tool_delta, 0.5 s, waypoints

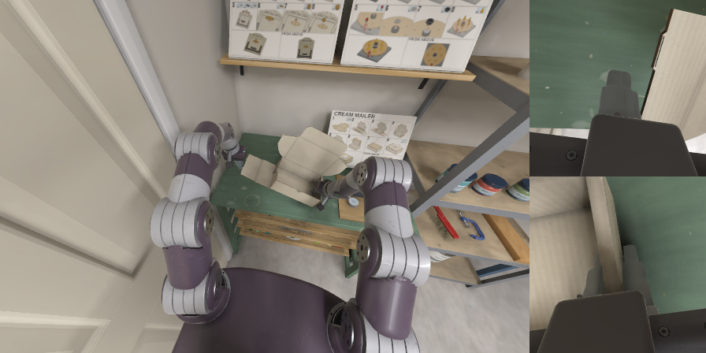R 254 713 535, -21 80 56, 90 38 -21, 13. L -116 606 606, 18 97 17, 96 -14 -22, 0. Base. Camera 737, 0 75 66, 100 0 0

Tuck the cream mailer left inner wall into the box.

R500493504471500484494 L493521536498498499500 B500500500
